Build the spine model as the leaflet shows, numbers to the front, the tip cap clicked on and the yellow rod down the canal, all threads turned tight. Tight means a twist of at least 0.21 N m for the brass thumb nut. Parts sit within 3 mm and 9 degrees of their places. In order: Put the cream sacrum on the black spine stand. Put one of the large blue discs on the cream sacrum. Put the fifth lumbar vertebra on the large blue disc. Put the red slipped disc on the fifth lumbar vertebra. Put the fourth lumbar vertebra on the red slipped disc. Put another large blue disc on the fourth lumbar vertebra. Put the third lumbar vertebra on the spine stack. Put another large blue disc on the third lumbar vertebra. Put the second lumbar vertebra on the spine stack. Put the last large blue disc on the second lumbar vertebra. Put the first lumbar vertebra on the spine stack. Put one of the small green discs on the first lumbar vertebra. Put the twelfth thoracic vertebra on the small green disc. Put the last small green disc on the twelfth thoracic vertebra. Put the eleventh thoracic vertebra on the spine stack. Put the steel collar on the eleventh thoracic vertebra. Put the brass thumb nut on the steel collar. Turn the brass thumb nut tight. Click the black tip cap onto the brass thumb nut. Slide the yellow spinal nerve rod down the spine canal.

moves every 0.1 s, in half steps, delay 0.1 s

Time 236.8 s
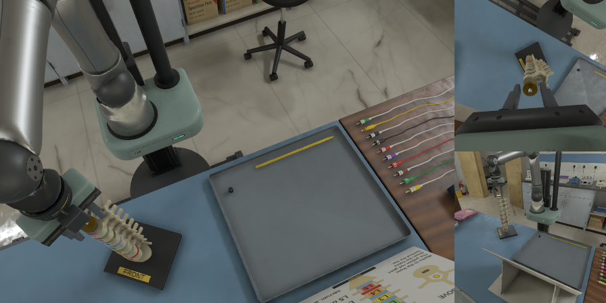C561 R426644295500600500561500579040e417578384

R531466496500490500500
R559496491500482500500e529504485
R578528493501478502500
R584548499500476500500
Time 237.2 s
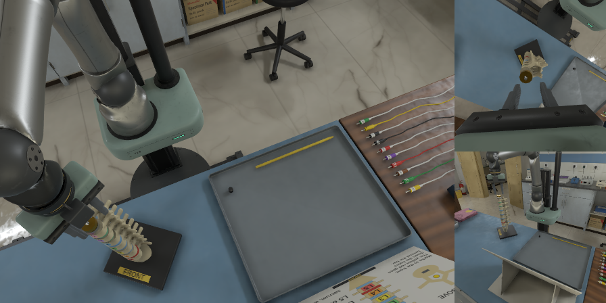C561 R435640293500600500553500585040e422579382

R574558510500478500500
R562560523500476500500
R550556534499472498500
R539554539499470498500
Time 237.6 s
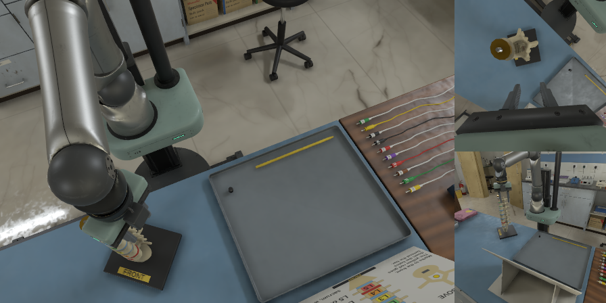C561 R451653297500600500536500593040e425579382

R536560546500470500500
R543568553502470499500
R544572557502470499500
R544572557500470500500
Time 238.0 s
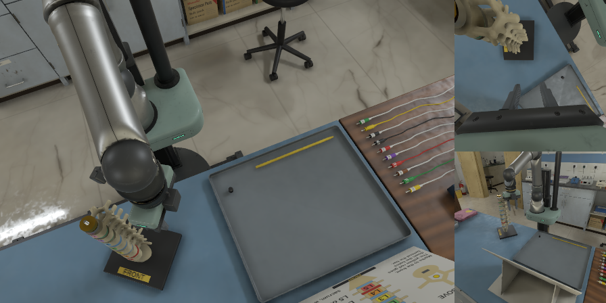C561 R460667307500600500514500599040e425578385

R544572557500472500500
R544572557500472500500
R544574557500470500500
R545574556499470498500
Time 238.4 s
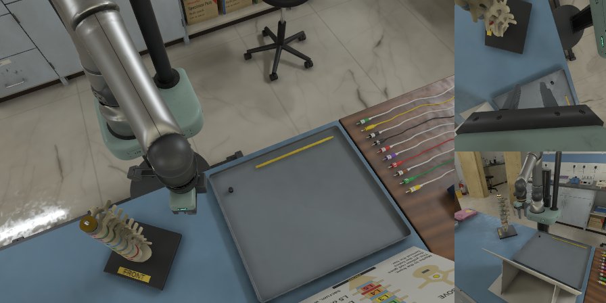C561 R470683320499600500491500600040e429579385

R545572556501472497500
R544572557502472499500
R544572557500472500500
R543570556500472500500
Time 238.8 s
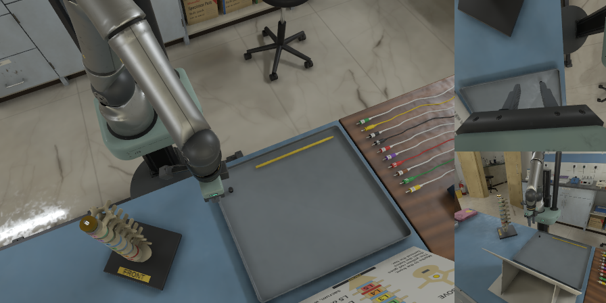C561 R480700333500600500469500595040e437582384

R535558544500478500500
R527542533500484500500
R513522520502490499500
hold
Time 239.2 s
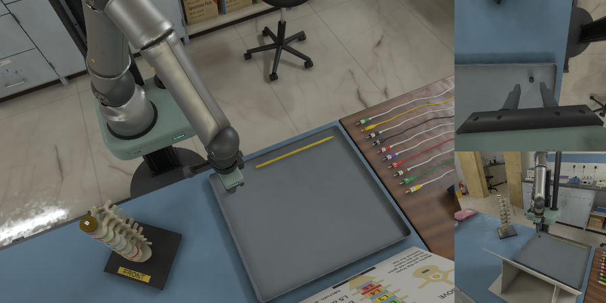C561 R487711342499600500454500589040e444584382

hold
hold
R499518498499500498488
R501538497
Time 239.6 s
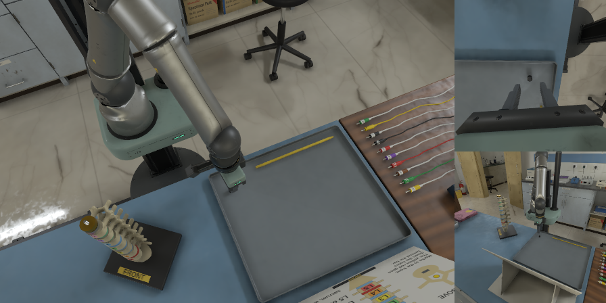C561 R487712342500600501454500589040e445585382

R502546499
R500542500
R500536500
R500528500
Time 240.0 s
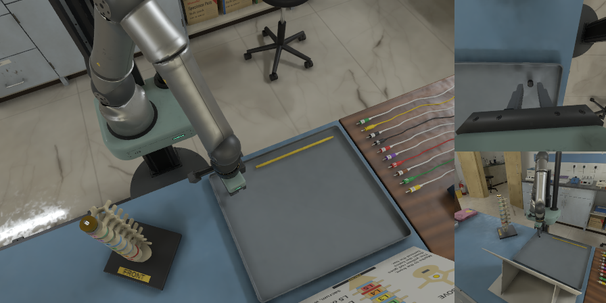C561 R487722342500600500454500589028e451589377

R498516501
hold
hold
hold
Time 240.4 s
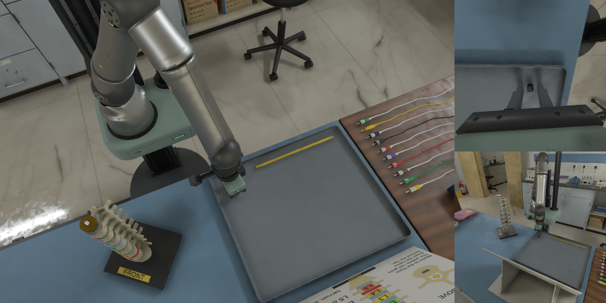C561 R487725342501600500454500589028e452590376

R500500500498502501472
hold
R500500500500500500500
hold
R500482500
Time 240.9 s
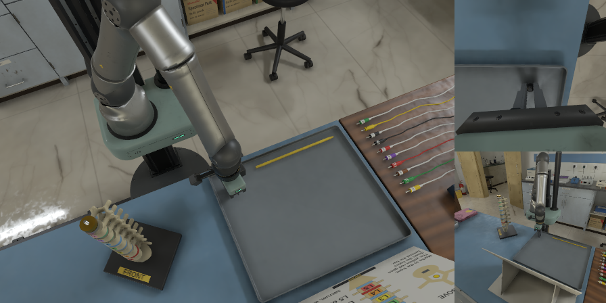C561 R487725342500600500454500589013e453590377

R500454500
R494428494
R485414486
R477414477501488502500
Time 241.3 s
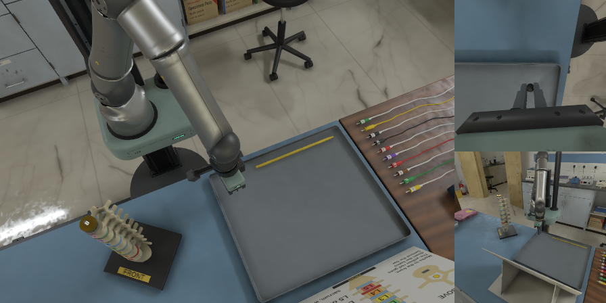C561 R486713341501600500454501589013e442584383

R469422472501464502500
R462426465500452500500
R456420460500452500500
R451416456501454502500
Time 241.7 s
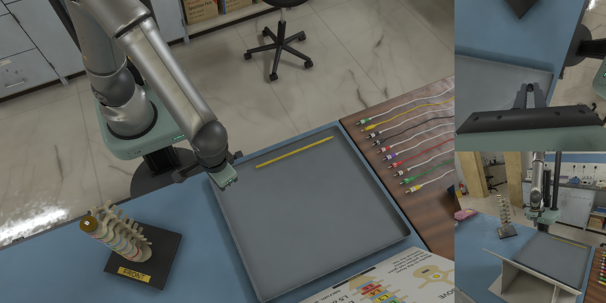C561 R478695334501600500432501573013e429579387

R450416454501454502500
R450416454500454500500
R451416456500454500500
R451416456500454500500
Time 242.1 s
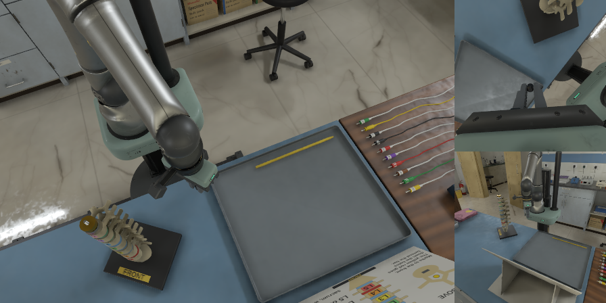C561 R467675324501600500410501545013e419577391

R450416454501454502500
R450414454501454502500
R450414454500454500500
R450416454500454500500
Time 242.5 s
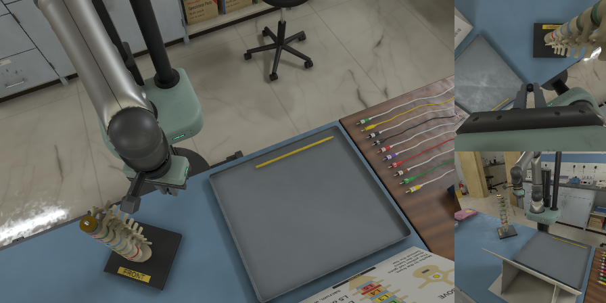C561 R456656314500600501401500510013e415576392

R451418456500454500500
R454420456500452500500
R455422458500446500500
R445436458501456502500
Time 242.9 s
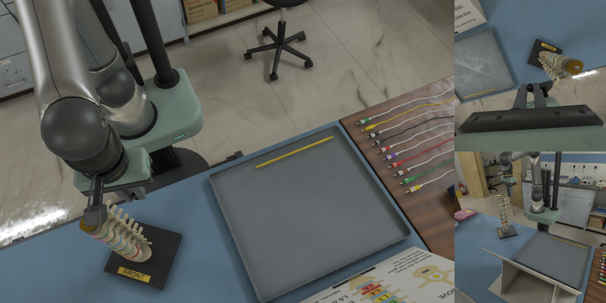C561 R445637305501600501404501473013e415577389

R429458456499478503500
R427482460
R438502472500498500500
R459510482
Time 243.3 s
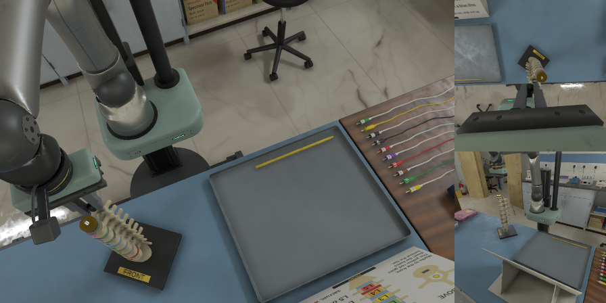C561 R430630296500600501409500459013e416578384

R483506492
hold
hold
hold
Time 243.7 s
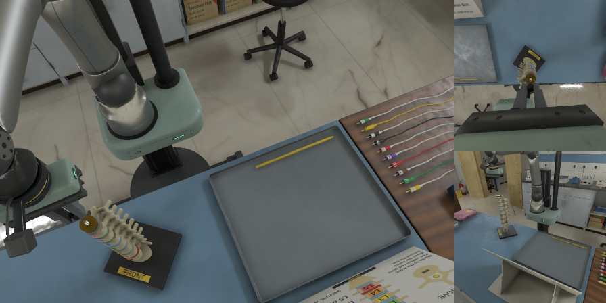C561 R426631295500600501409500458013e416578384

R500520500
R498538501
R497534499
R499520498
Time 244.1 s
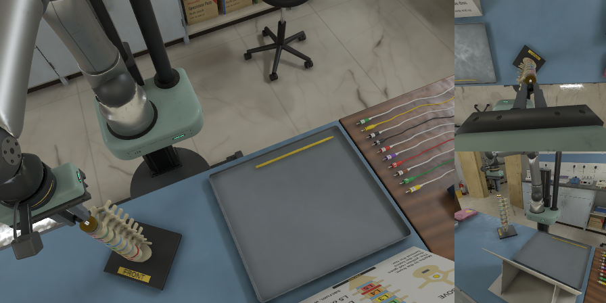C561 R426636295500600501409500458013e416578384

R500514500
R500512500
hold
hold
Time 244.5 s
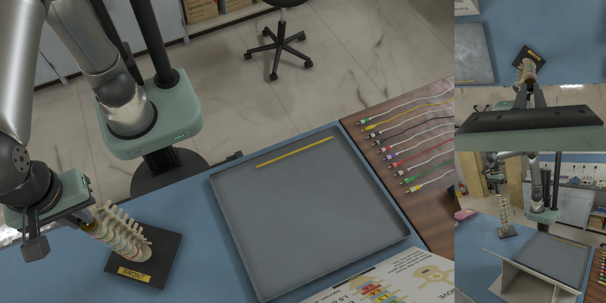C561 R426639295500600501409500458013e416578384

hold
R500506500
R500510500
R500510500
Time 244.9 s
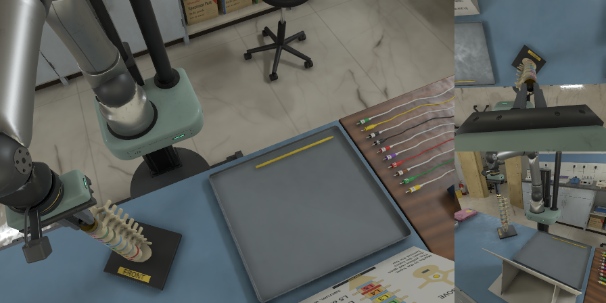C561 R426640295500600501409500458013e416578384

R500508500
hold
R500510500
hold
